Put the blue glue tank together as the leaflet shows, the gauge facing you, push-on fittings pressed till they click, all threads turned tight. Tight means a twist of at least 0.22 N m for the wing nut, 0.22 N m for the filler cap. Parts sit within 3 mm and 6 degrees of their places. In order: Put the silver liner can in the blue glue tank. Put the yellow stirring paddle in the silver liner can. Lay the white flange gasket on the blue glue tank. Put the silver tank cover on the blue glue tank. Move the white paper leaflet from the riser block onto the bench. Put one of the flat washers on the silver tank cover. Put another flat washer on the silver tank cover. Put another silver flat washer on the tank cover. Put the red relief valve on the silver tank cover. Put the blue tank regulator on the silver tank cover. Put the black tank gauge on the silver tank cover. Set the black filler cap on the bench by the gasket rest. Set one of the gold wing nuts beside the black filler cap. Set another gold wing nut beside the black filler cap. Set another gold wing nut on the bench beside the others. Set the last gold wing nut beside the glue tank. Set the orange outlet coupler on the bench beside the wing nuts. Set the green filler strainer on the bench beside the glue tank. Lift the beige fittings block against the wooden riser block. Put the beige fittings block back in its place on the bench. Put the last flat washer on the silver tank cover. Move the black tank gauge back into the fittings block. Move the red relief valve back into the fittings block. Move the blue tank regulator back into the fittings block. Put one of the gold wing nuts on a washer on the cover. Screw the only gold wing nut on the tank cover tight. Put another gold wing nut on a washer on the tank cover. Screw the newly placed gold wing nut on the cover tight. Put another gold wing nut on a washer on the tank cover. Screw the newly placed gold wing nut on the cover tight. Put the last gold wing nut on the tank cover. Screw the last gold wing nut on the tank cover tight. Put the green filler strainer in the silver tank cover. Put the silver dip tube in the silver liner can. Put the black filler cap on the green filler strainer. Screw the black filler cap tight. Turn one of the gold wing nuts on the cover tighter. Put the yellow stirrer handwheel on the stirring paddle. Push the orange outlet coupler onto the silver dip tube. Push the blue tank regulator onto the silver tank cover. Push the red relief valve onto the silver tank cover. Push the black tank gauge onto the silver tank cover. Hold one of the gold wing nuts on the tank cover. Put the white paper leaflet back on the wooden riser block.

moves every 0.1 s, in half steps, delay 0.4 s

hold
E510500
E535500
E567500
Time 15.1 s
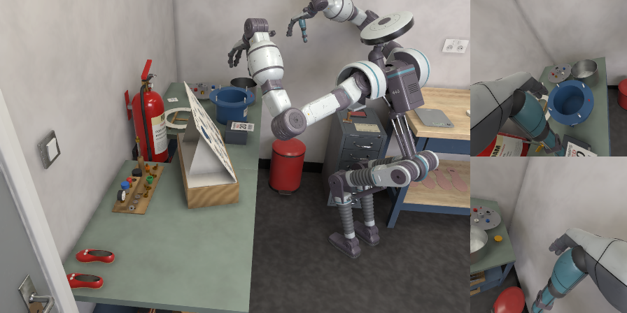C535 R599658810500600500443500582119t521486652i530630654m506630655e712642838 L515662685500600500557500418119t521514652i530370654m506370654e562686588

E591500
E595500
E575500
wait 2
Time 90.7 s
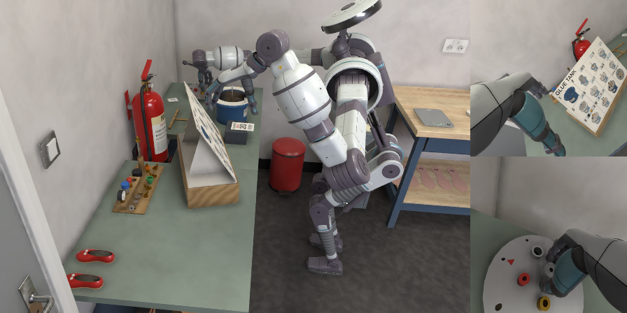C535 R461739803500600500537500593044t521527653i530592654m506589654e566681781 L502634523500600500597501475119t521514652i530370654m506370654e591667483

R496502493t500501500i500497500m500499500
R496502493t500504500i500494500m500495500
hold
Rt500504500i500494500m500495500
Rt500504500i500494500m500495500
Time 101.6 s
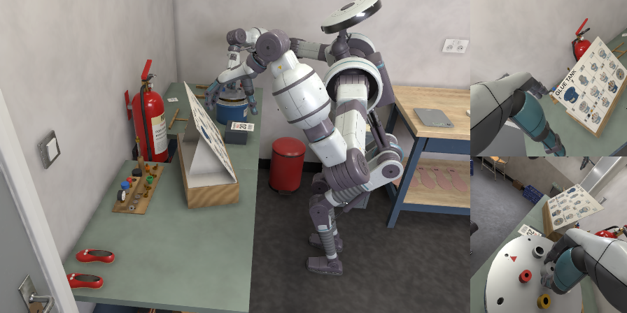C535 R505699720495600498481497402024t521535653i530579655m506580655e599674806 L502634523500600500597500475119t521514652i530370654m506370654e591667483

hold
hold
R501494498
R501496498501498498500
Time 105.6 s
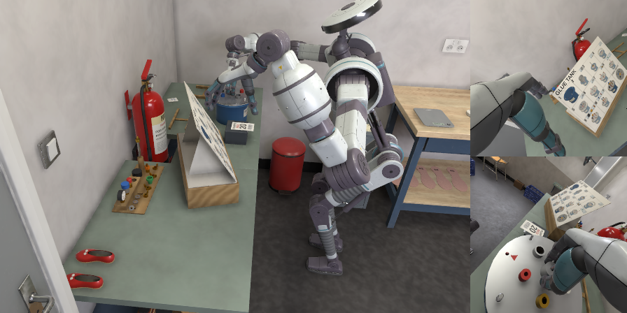C535 R504707720496600498482497402029t522533653i529582655m505581655e600678806 L502634523500600500597501475119t521514652i530370654m506370654e591667483

hold
R502502501i500499500
R502480501t500497501
R500454500t500500501
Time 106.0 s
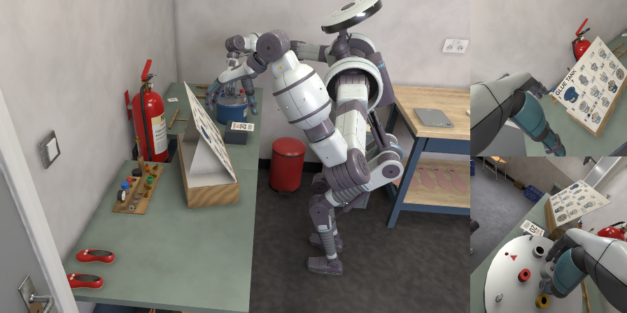C535 R504707720496600498481497402044t521526653i529591654m505591655e599678806 L502634523500600501597501475119t521514652i530370654m506370654e591667483

R500440500t500503500e490472502
R500446498t500505500
R500466500
R500488500
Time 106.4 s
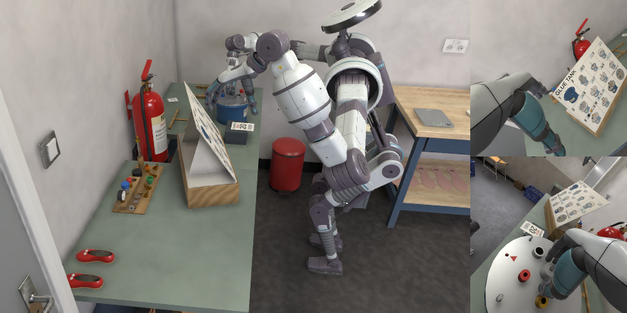C535 R504705720497600497481497402051t521520653i530591654m506591655e599678806 L502634523500600500597501475119t521514652i530370654m506370654e591667483

hold
Rt500501500
hold
hold
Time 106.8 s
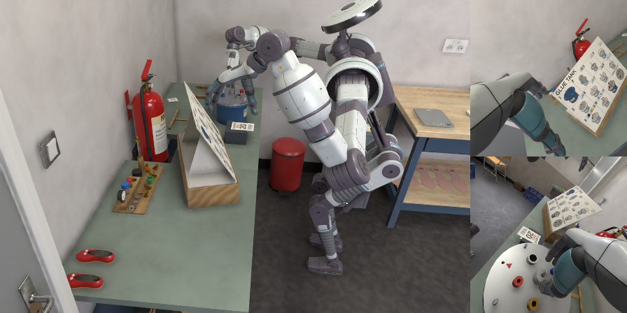C535 R504695720497600498482497402046t521524653i530590654m506591655e597673806 L502634523500600500597501475119t521514652i530370654m506370654e591667483

hold
R498502500
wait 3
L494474508500498498500t500499500i500501500m500502500
L485452520499496496500t500495501i500505501m500505500
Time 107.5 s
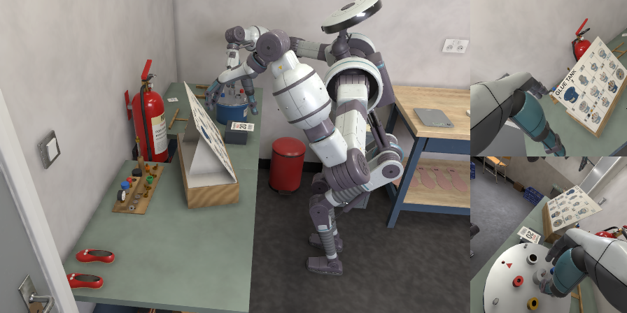C535 R504696720497600498482497402045t521525653i530590654m506591655e597673806 L502634523500600500597501475119t521514652i530370654m506370654e591667483

L465446548499492494500t500492501i500508501m500508500
L446462572498488492500t500490501i500510501m500510500
L434480587498484490500t500489500i500510500m500511500
L429498595499480488500t500489500i500510500m500511500
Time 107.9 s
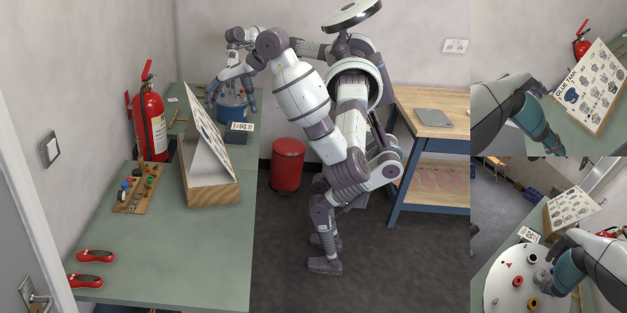C535 R504696720497600498482497402045t521525653i530590654m506591655e597673806 L501631524500600500597500476119t521513652i530372654m506371654e591665483

L426514596498478486500t500489500i500510500m500511500
L426520596500474485500t500489500i500511500m500511500
L427526595500474485500t500489500i500511500m500512500e445388551
L427530593500474484500t500489500i500510500m500512500e437402560
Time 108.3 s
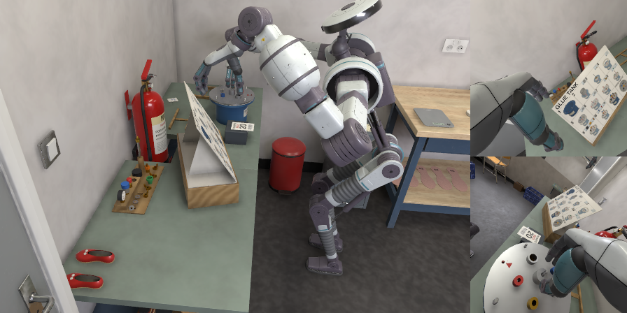C535 R504696720497600498482497402045t521525653i530590654m506591655e597673806 L492624536506600499598494484100t522502653i530382655m506381654e586642484

L426536591502476485500t500490500i500510500m500512500
L428542591503478487500t500498500i500502500m500501500
L435552585502482491500t501484498i500511498m500505499
L443560575502484493500t500501500i500502500m500502500
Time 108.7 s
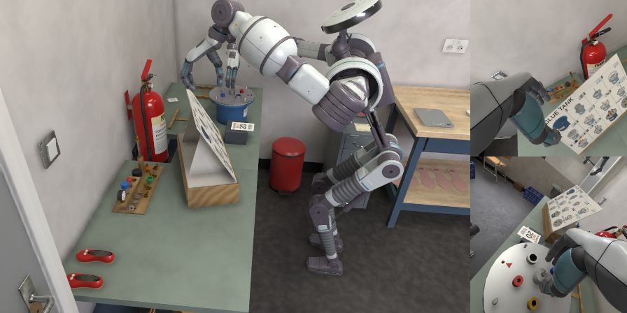C535 R504696720497600498482497402045t521525653i530590654m506591655e597673806 L476628558519598500598481503070t522487653i530397655m506397654e577617492

L460564552503488495500t500499500i500503500
L476558529503492497500t500496500i500504500m500502500
L492538508t499499500i501500500m500501500
Li500499500
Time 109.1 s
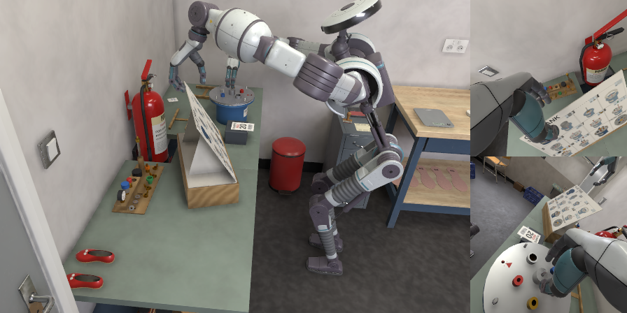C535 R504696720497600498482497402045t521525653i530590654m506591655e597673806 L464635574528596504595472515056t522480653i530404655m506403654e563601506

L502500500
hold
hold
hold
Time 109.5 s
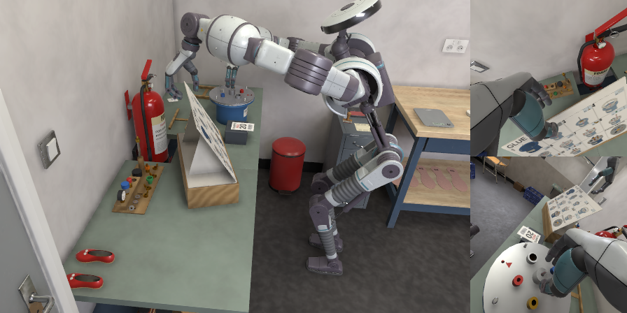C535 R504696720497600498482497402045t521525653i530590654m506591655e597673806 L458646582531595507593469521045t522474653i530410654m506407654e557599512

L503524503t500501500
L508544508
L513558509e497524488
L515554509500502500500e500526485
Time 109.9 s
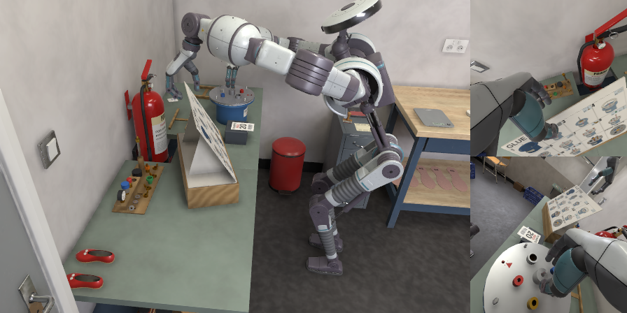C535 R504696720497600498482497402045t521525653i530590654m506591655e597673806 L458646582530595507593469520049t521476653i530407655m506407654e557599511

L517554504e502524485
L517552504500500500500e504524484
L517550504e503522487
L515548502
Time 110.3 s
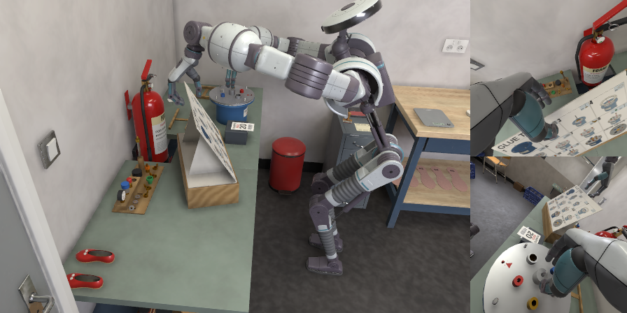C535 R504696720497600498482497402045t521525653i530590654m506591655e597673806 L460655584530595507593469520050t521477653i530407655m506407654e557602510

R500500500 L509530502
hold
hold
Lt500499500i500501500m500501500
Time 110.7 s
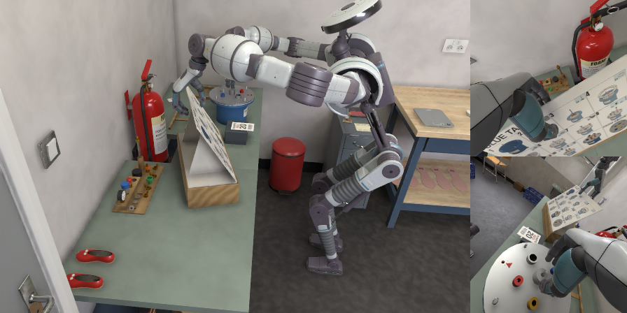C535 R504696720497600498482497402045t521525653i530590654m506591655e597673806 L464666584530595507593469520050t521477653i530407655m506407654e558607507

Lt500496500i500505500m500505500
hold
L500500500t500496500i500505500m500505500
Lt500497500i500505500m500505500
Lt500497500i500505500m500505500
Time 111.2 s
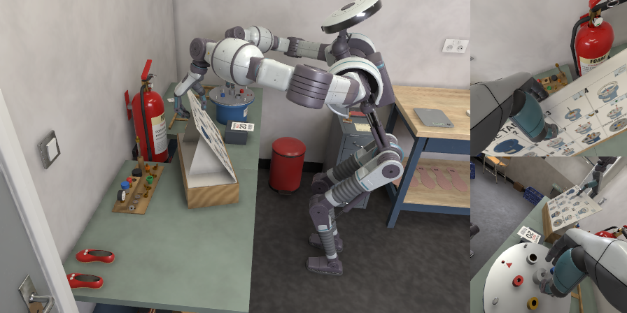C535 R504696720497600498482497402045t521525653i530590654m506591655e597673806 L464668585530595507593469520049t521477653i530407654m506408654e558608506

Lt500497500i500505500m500505500
Lt500496500i500505500m500505500
Lt500496500i500505500m500505500
Lt500496500i500505500m500505500
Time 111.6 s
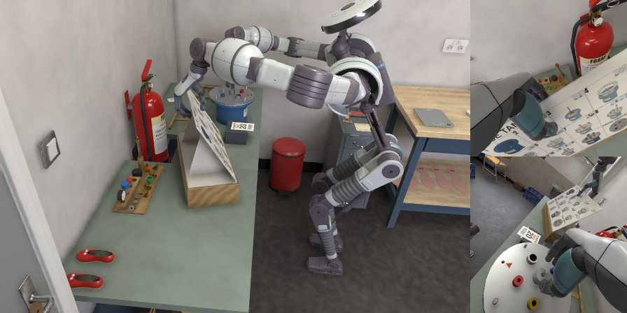C535 R504696720497600498482497402045t521525653i530590654m506591655e597673806 L464668585530595507593469520038t521473653i530414655m506414654e558608506

Lt500496500i500505500m500505500
Lt500496500i500505500m500505500
Lt500496500i500505500m500505500
Lt500496500i500505500m500505500
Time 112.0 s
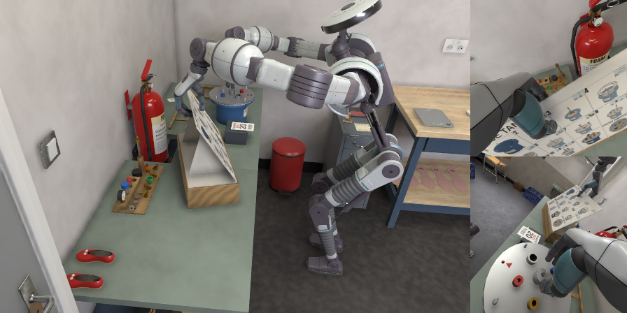C535 R504696720497600498482497402045t521525653i530590654m506591655e597673806 L464668585530595507593469520028t521468653i530420655m506421654e558608506

Lt500496500i500505500m500505500
Lt500496500i500505500m500505500
Lt500495500i500505500m500505500
Lt500495500i500506500m500505500
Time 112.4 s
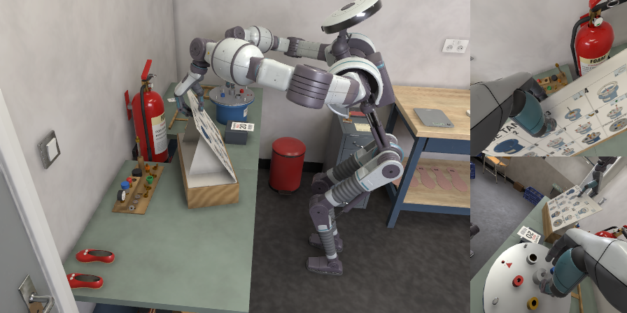C535 R504696720497600498482497402045t521525653i530590654m506591655e597673806 L464668585530595507593469520017t522464653i530426655m506427654e558608506

Lt500495500
Lt500495500
Lt500499500
Lt500493498i500506498m500503499
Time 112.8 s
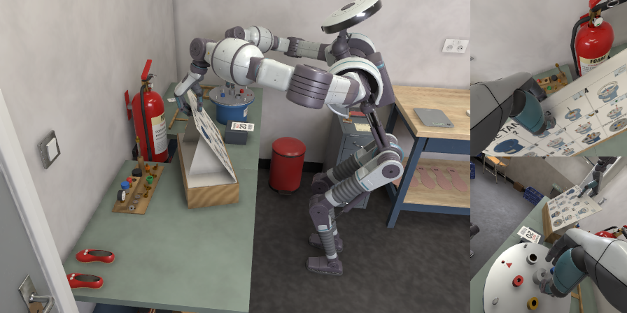C535 R504696720497600498482497402045t521525653i530590654m506591655e597673806 L464668585530595507593469520006t522459653i530432655m506433655e558608506

Lt501486495i500511495m500505497
Lt502481493i499514494m500506496
Li499512495
L502498500t502481493i499513495m500507497
L509494502499500504500t502482494i500514495
L519488503498500509500
L531482507495500514500
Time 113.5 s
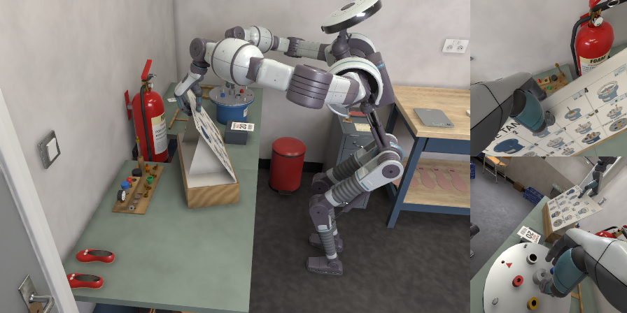C535 R504696720497600498482497402045t521525653i530590654m506591655e597673806 L464668585530595507593469520000t522454653i529436654m506436654e558608506

L541478508494500518500
L549476512495500522500
L553474513496500524500
L555476513494500524500
L557480512494500524500
